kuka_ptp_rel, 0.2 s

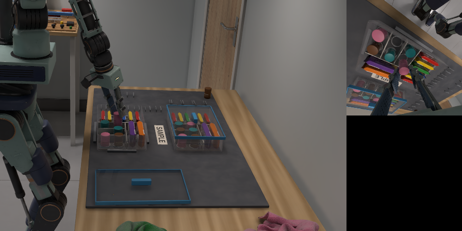R joints 71 33 31 137 18 12 -109, 345 -155 107, 27 22 -94, -72 69 -5, 30. Torso joints 407. Base. Camera 298 -1783 822, 14 90 -41, 99 -12 8

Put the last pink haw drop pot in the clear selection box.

PTP_REL {A1 -0.89, A2 4.38, A3 -1.18, A4 -0.67, A5 -1.06, A6 -3.49, A7 -0.49}
GRIP(27.5)
